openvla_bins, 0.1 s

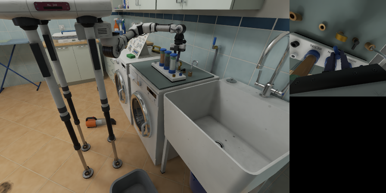R 254 -297 1122, -4 88 48, 85 28 -44, 17. Base. Camera 1307, -1 -85 -53

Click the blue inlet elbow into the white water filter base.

129 132 118 128 151 142 0 128 128 128
